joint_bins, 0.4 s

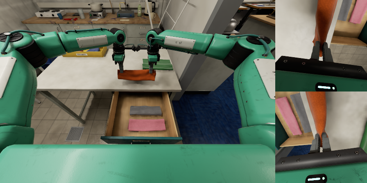R joints 98 24 -98 83 -76 90 -30, 629 -92 978, -13 0 -99, 99 -3 -13, 8. L joints 100 25 -102 81 106 -88 -37, 637 108 976, -14 1 -99, -99 2 14, 10. Torso joints 600. Base. Head 0 52. Camera 128 -2 1385, 62 0 -78, 0 -100 0

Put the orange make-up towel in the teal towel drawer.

128 128 128 128 128 128 128 12 128 128 128 128 128 128 128 12 128 112 116 128 128 128
